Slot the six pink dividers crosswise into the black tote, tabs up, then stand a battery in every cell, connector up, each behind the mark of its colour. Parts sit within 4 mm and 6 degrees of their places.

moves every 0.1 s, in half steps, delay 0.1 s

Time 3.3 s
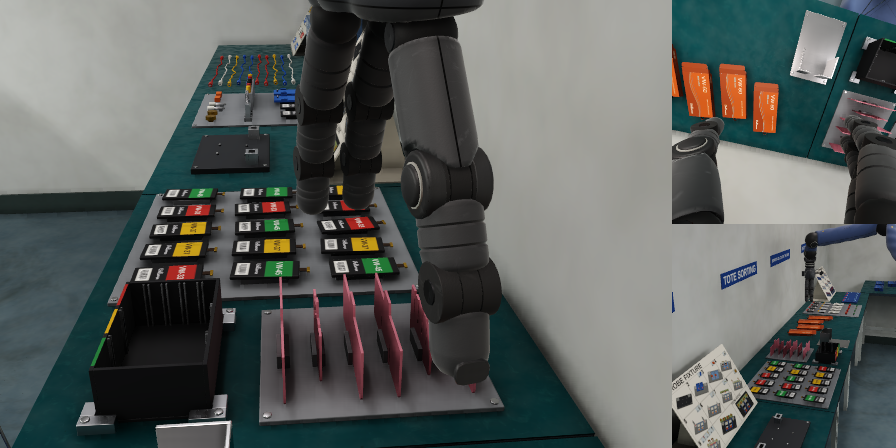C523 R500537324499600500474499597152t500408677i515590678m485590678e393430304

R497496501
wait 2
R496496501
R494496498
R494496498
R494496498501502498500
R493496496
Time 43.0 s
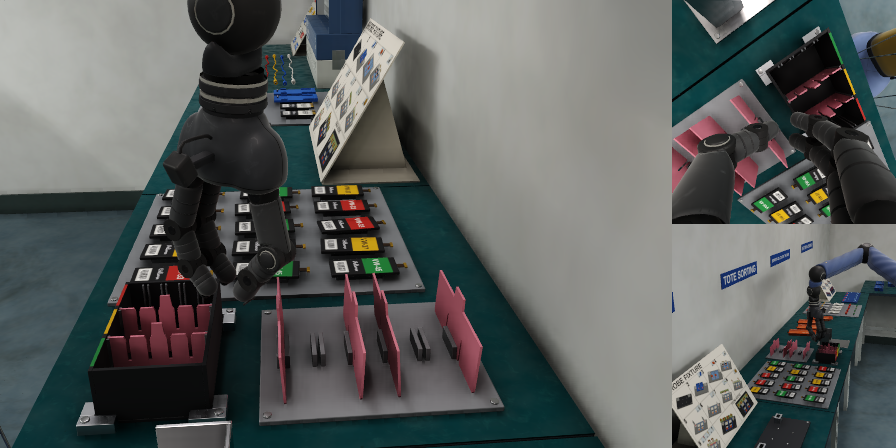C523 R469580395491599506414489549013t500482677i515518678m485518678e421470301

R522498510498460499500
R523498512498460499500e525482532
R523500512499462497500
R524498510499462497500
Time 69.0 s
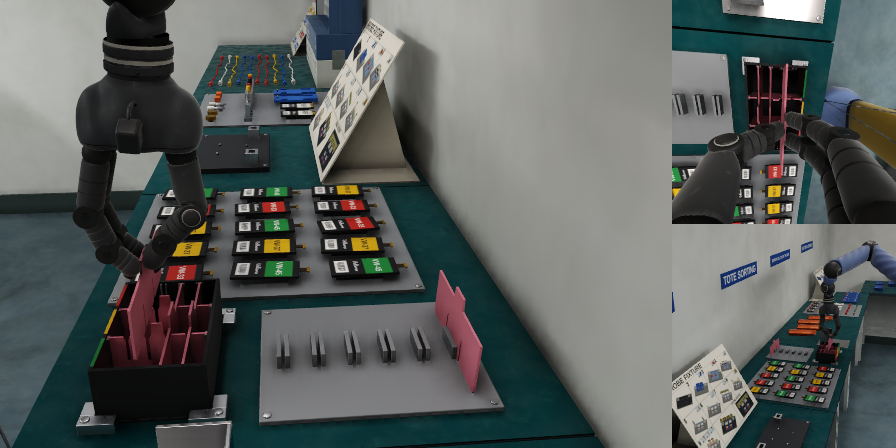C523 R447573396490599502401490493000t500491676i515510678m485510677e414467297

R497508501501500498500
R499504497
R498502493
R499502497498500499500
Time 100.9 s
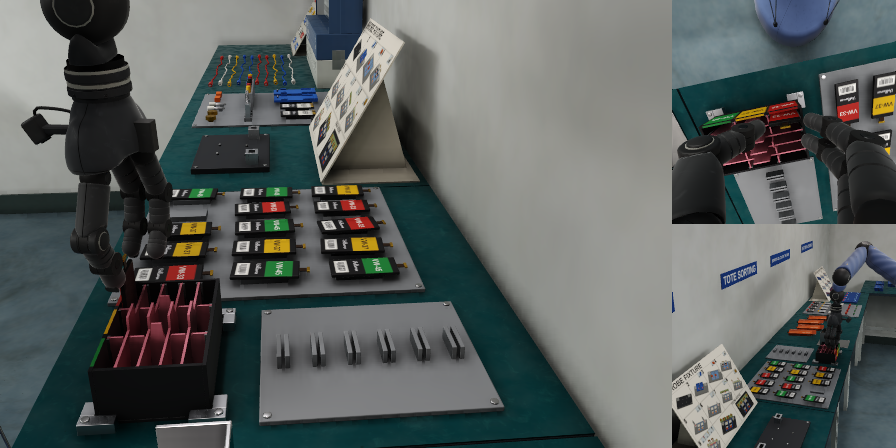C523 R439579408501600504518496598049t500464676i515535678m485535678e421468302

R500450519t500499500i500501500m500501500
R510458546497498501500
R516470565497496501500
R517480569497494501500e542460569
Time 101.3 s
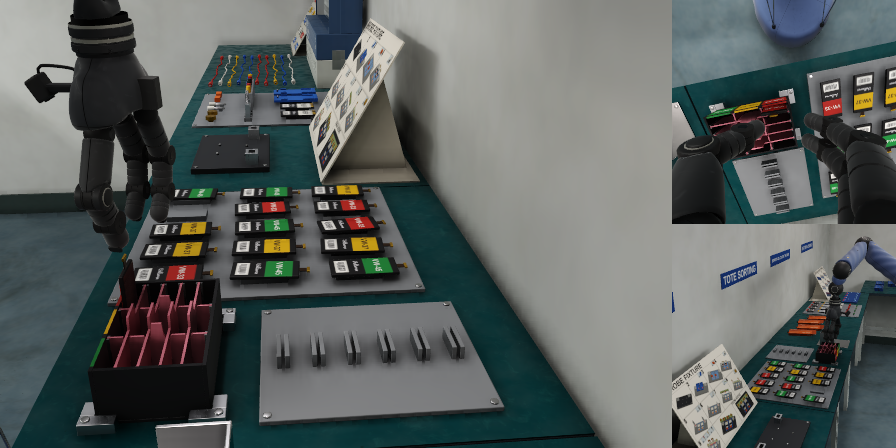C523 R440569414501600503517497599050t500463676i515536678m485535678e422461306

R510486550
R502492524500498500500
hold
hold
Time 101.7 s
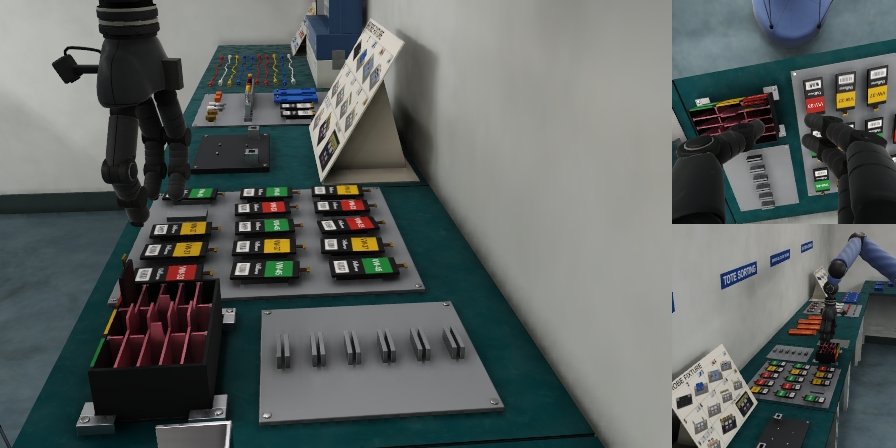C523 R443568423500600502515498599050t500463676i515536678m485536678e429454318

hold
hold
hold
R497496501
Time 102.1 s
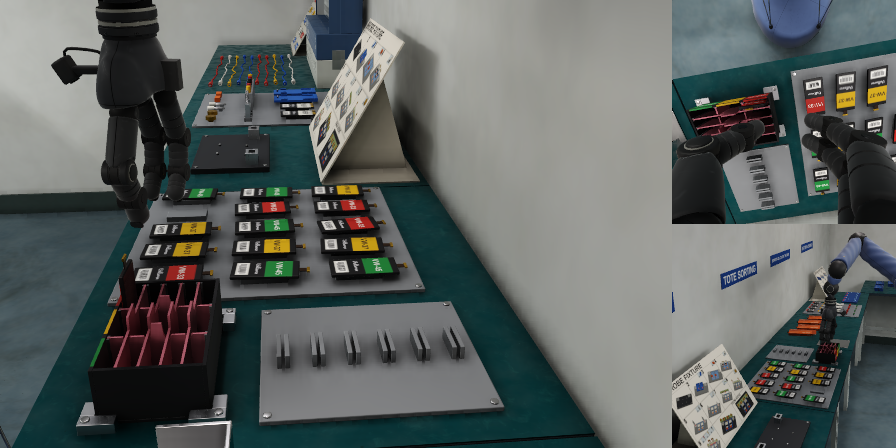C523 R443568423500600502515498599050t500463676i515536678m485536678e429454317

hold
hold
hold
R497512539500496500500
R496526575500490500500
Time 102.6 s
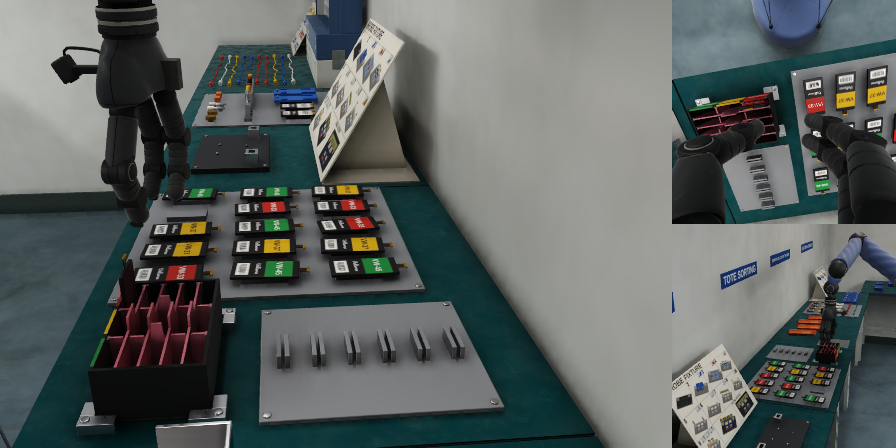C523 R443568423500600502514498599050t500463676i515536678m485536678e431454320

R495536595498488499500e566490598
R496536600500486500500e562494603
R493536601500486500500e560502603
R494536599503486499500e554510601
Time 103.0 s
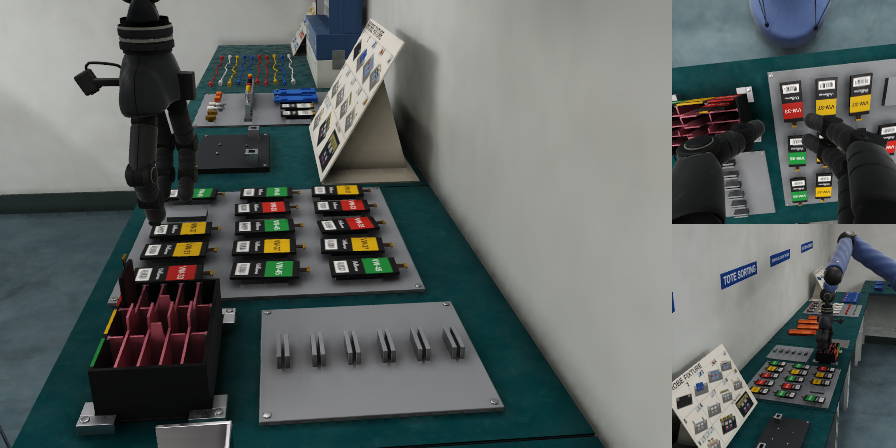C523 R443576443499600501505499600050t500463676i515536678m485536678e446451344

R494536599503488499500e550514602
R494536599503488499500e546518602
R495536602503486499500e541522603
R496534598503486499500e535524601
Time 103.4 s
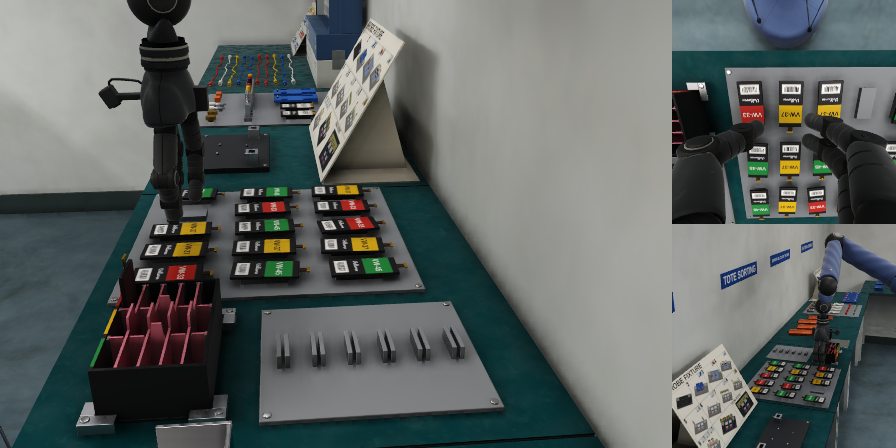C523 R442583461499600501497499600050t500463676i515536678m485536678e454453362

R495532589503488499500e529524590
R494526574503490499500
R496514543
hold
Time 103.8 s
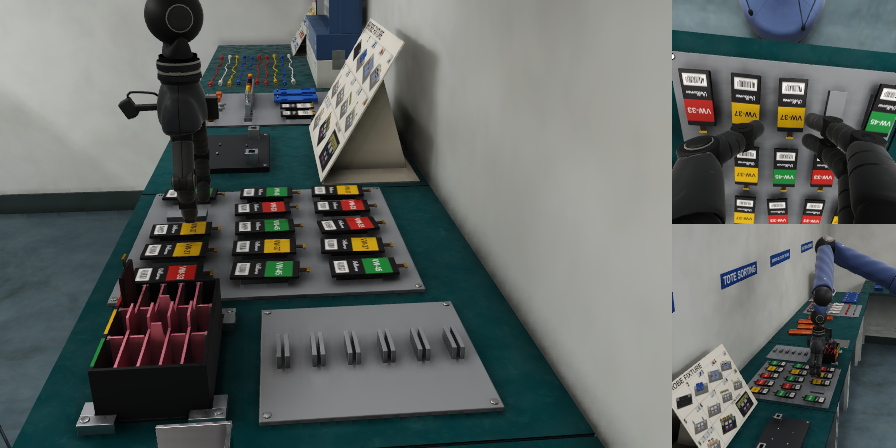C523 R442590479499600501488499599050t500463676i515536678m485536678e460457383

R497498501
hold
hold
hold
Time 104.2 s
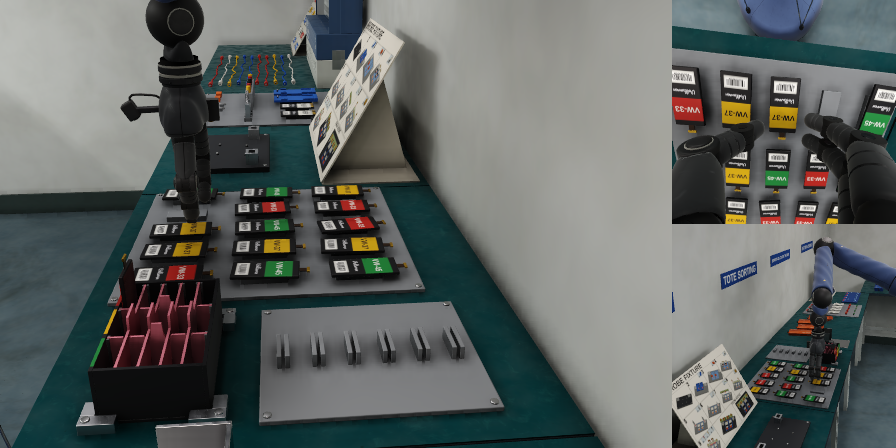C523 R442591481500600502488498599050t500463676i515536678m485536678e461457384

hold
hold
R497514501
R497532501
